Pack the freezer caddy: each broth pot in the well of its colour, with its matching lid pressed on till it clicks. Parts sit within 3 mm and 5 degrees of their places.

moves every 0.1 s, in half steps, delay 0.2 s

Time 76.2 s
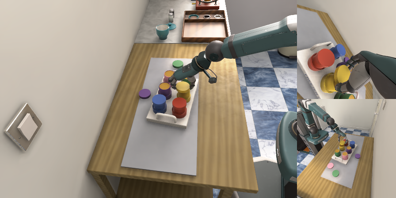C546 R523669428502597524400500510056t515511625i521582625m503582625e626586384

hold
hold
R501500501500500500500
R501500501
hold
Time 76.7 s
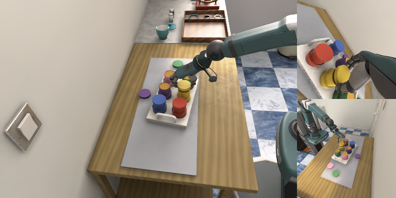C546 R524670431503597524401500512056t515511624i521582625m504582625e626586385

R500500503
hold
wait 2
R501510499t502526496i499485498m500491499
R501520499t503538490i499476495m500486497
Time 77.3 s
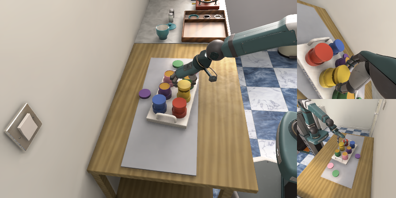C546 R524670432503597524401500512056t515511624i521582625m504582625e626586385

R499524499t504540489i499475495
R500524500t504541489i499474495m501484497
R500524500
R500522500
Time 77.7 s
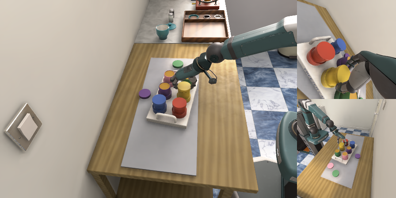C546 R524674431503597524401500512054t515512624i521581625m503582625e625586385

R500522500
R500526500
R500526500
hold
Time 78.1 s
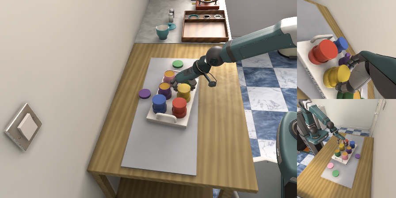C546 R524677431502597524401499512054t515512624i522581625m504582625e624586386

R500512500
R500496500
R500478500
R500464500
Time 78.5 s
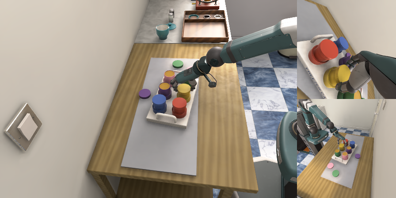C546 R524677431502597524401499512054t515512624i521581625m504582625e624586386

R501470499
hold
hold
R500498500
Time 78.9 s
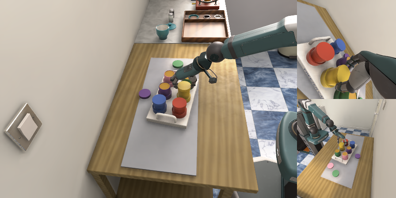C546 R524672431503597524401500512054t516512625i522581625m504581625e626586385

hold
hold
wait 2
R500512500
R500524500
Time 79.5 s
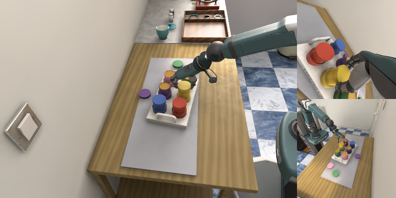C546 R524672431503597524401500512054t516512625i522581625m504581625e626586385

R500524500
R500516500
Rt502541488i499474494
hold
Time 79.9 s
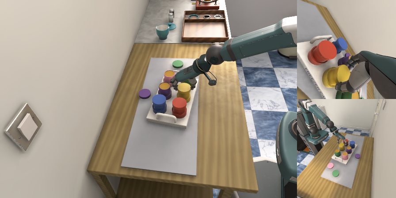C546 R524675431503597524401500512054t516512625i522581625m504581625e625586386

R500500500
hold
hold
hold
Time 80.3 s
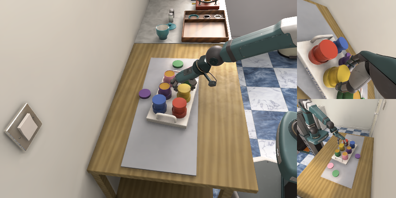C546 R524676431503597524401500512054t515512624i522581625m504582625e624586386

hold
Rt502531494i498480497m501488498
Rt501511499i499493499m500496499
Rt500499500i500501500m500501500
Rt500497500i501503500m500503500
Rt500496500i501505500m500505500
Rt500486499i500515500m500515500
Rt500489500i499513500m500511500
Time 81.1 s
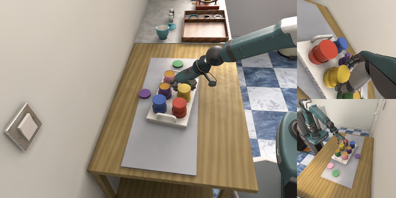C546 R524676431503597524401500512059t515509625i522583625m504584626e624586386

Rt500494500i499505500m500505500
R500498500i499498500m500498500
R500486503t500502500
R501474510500502500500
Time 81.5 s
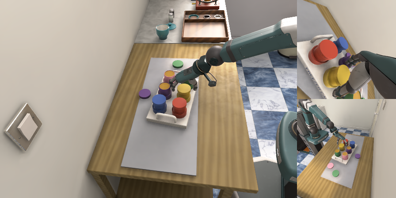C546 R524676431503597524401500512083t515498624i522596625m504595626e624586386

R499470541500506500500
R497474573501512499500
R497484598501516499500
R499492606501518499500
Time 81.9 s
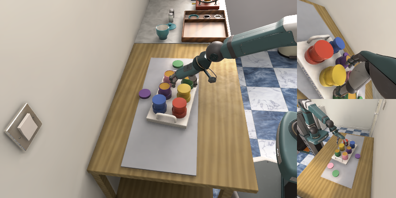C546 R524672435503597524401500514078t515500624i521594626m504593626e625586386

R500498610503518500500
R499502612503516500500
R500504613503514500500
R500508613503514500500
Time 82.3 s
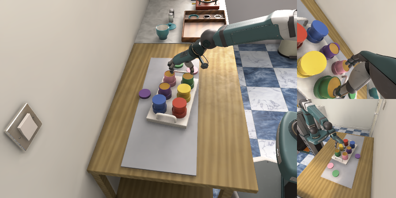C546 R523669456507597524403500526078t515500624i521594626m504593626e618589394

R500514610503514500500
R499520609503512500500
R499530606503512500500
R501540599503510500500
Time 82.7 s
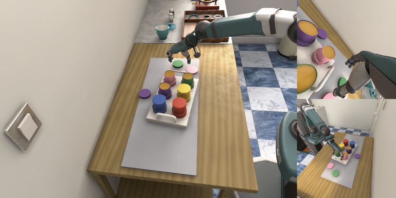C546 R523671480510597524407500536078t515500624i521594626m504593626e611595405

R500556584503508500500
R500566562503506500500
R501560537
R501542516501502501500
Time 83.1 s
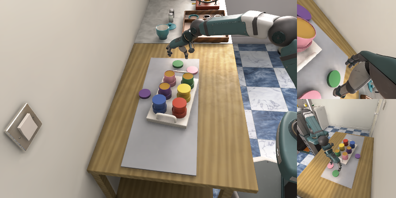C546 R523680500512596524410501543078t515500624i521594626m504593626e603605417

R501520504
R500508500
hold
hold
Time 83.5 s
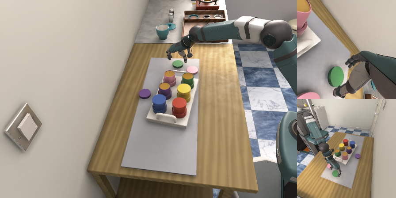C546 R523689505512596525411500545078t515500624i521594626m504593626e601609422

hold
hold
hold
R499498499
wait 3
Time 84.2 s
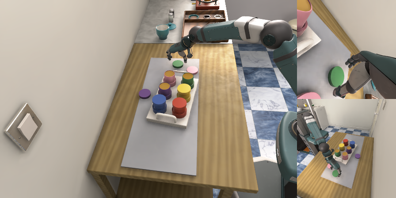C546 R523689505512596525411500545078t515500624i521594626m504593626e601609422

R500518500
R500534500
R500534500
R500522500
